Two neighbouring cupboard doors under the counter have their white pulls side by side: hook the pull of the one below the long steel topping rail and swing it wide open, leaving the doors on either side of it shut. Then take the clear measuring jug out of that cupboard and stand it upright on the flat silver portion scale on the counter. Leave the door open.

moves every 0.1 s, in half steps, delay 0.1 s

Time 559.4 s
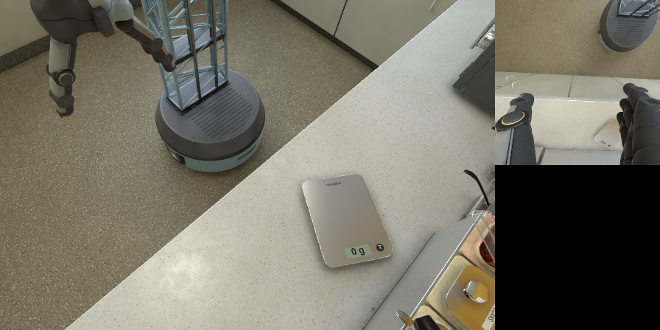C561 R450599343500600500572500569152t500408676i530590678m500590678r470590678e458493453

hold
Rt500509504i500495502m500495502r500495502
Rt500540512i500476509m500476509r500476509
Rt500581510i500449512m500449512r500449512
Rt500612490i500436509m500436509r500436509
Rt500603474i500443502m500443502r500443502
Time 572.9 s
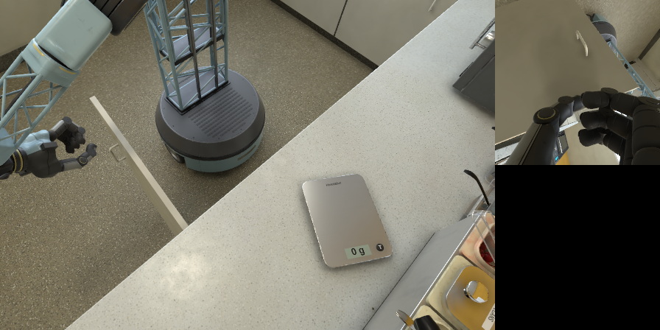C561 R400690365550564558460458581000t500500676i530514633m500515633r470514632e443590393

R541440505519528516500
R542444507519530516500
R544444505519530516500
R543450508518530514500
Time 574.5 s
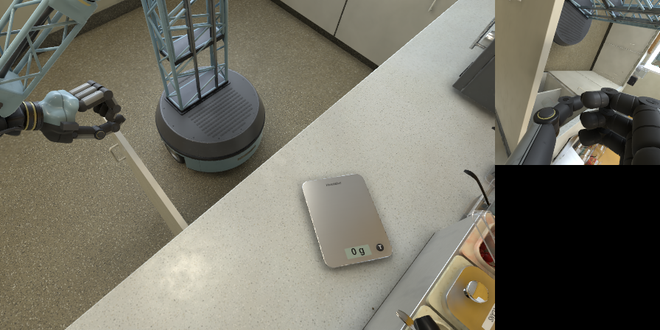C561 R425663369563562547525427564000t500500676i530514633m500515633r470514632e461560396

Rt500473508i500512525m500511525r500512525
Rt500446510i500541544m500540544r500541544
Rt500432504i500560539m500560539r500560539
R500500500t500437495i500562518m500562518r500562518
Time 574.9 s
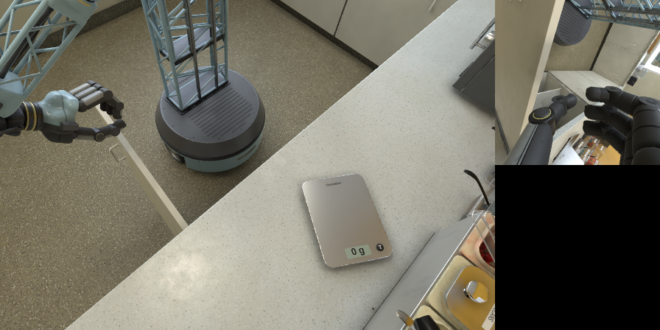C561 R425664369563562547524427564049t500467686i530539670m500539670r470539670e461560396

Rt500456491r500538502
Rt500471491
Ri500505499r500505499
hold
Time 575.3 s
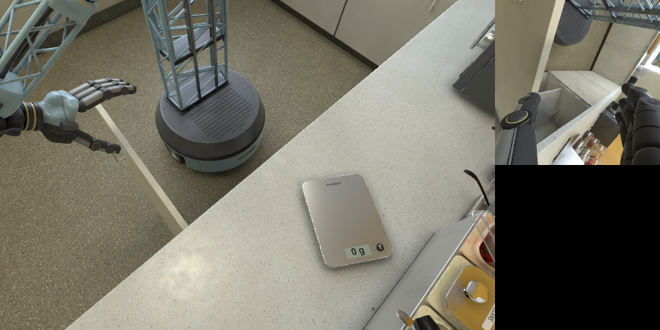C561 R425664369563562547524427564152t500412678i530589678m500590679r470589678e461560396

R506496501503504500500t500500499i500497500m500497500r500497500
R513488501508510504500t500505499i500492500m500494500r500492500
R523480501514516505500t500509500i500490500m500491500r500490500e511484505
R531478502517522507500t500510499i500490499m500490499r500490499e504472509
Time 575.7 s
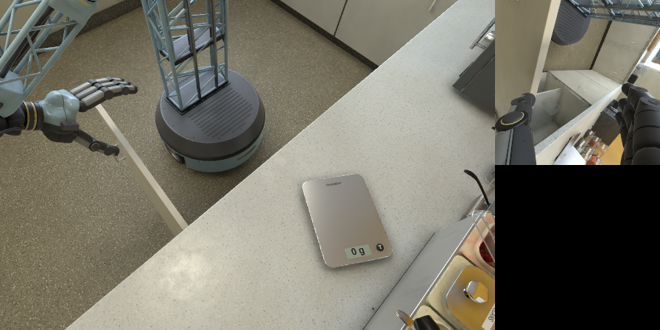C561 R427662369564561546529425560149t500413677i530584679m500585679r470584679e463559396

R537480503523526508500t500509499i500496499m500491499r500496499e501468512
R541484505526530508500i500496499m500497499r500496499e498466514
R545492507525530507500t500500499i500498500m500498500r500498500e499470513
R545500507525530507500t500500499e503480508
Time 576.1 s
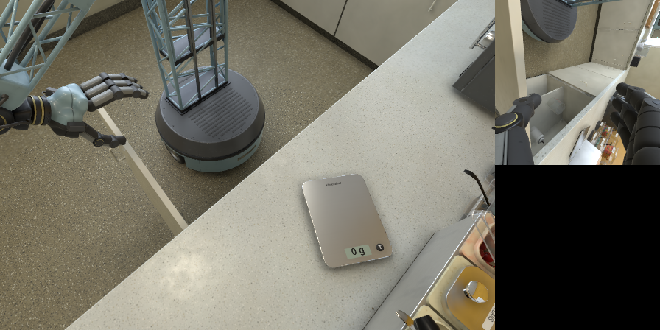C561 R435659369569558543543419540130t500422676i530576678m500575678r470576678e463552399

R547508508526530506500t500498500i500498500r500499500e499482508
R549514509528530504500t500503502i500497501m500497501r500497501e499488506
R547518510528530504500t500502500i500499500m500499500r500499500e510496500
R550524511526530506500i500501500
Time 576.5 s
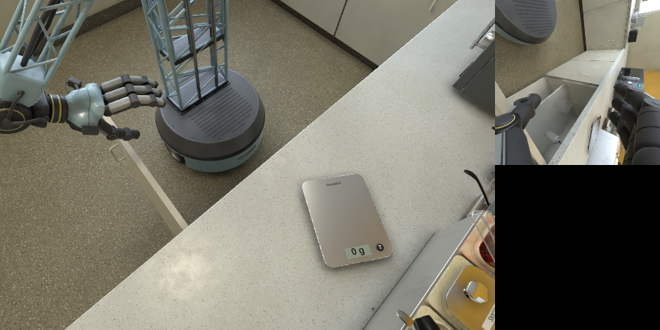C561 R444660371575554538552416517130t500421676i530574678m500574678r470574678e463550400

R553530511526528506500i500501500r500501500
R551534512527528503500m500501500
R551538510527530503500
R551540510527530503500
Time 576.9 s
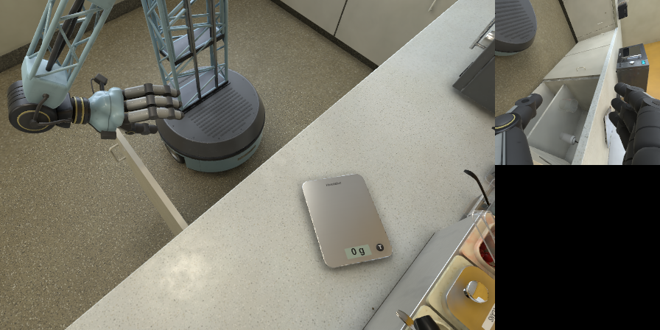C561 R456667373581549532555418486127t500424676i530574678m500574678r470574678e470552398

R553542508526530506500
R551544510526530506500
R553546508525530504500
R553546508525530504500
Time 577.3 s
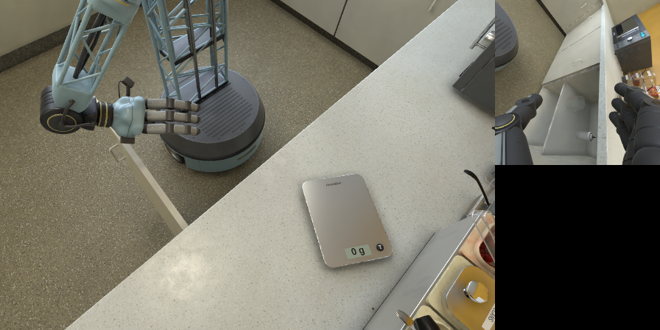C561 R466675374585547524553424462127t500424676i530574678m500574678r470574678e474555396

R554546506526532506500
R552548504526532506500
R552548504524532505500
R551548502524532505500
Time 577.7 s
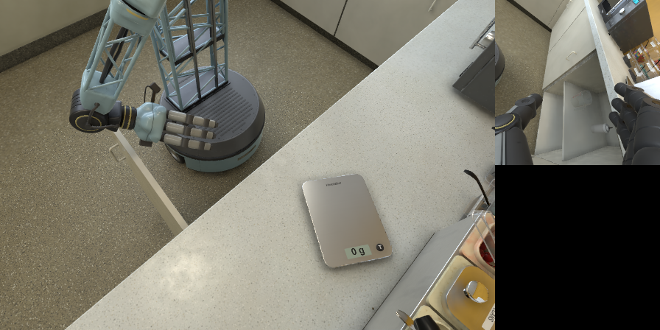C561 R477684375588546514544436437128t500424676i530574678m500574678r470574678e479559395

R553548501524532505500
R554550500524532505500
R553552498522532504500
R555552497522534504500
